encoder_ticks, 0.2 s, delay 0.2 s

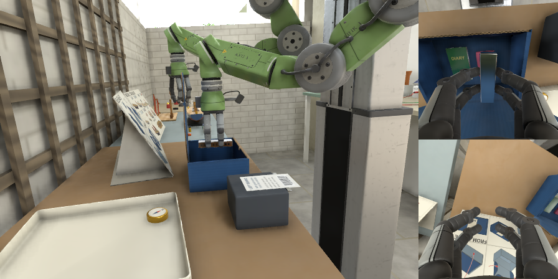R joints 30 -30 95 53 107 163 -38, 402 -383 1017, 0 0 -100, -42 91 0, 26, tips 18 -21 147, 18 21 146, -18 21 146, -18 -21 146. L joints -44 -46 82 71 52 -138 2, 303 -17 918, 0 1 -100, 9 100 1, 22, tips 18 18 146, 18 -20 146, -18 -20 146, -18 18 146. Torso joints 758. Base. Camera 374 739 1112, -7 -97 -24, -99 9 -5
2388,1706,3124,2655,3265,3897,1619,26,18,-21,147,18,21,146,-18,21,146,-18,-21,146,1543,1528,2979,2860,2637,479,2066,22,18,18,146,18,-20,146,-18,-20,146,-18,18,146,758,0,0,2048

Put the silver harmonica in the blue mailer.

2388,1704,3125,2656,3265,3898,1618,26,18,-21,146,18,21,146,-18,21,146,-18,-21,146,1446,1706,2951,2684,2607,535,2179,7,18,7,142,18,-3,140,-18,-3,139,-18,2,139,758,0,0,2048
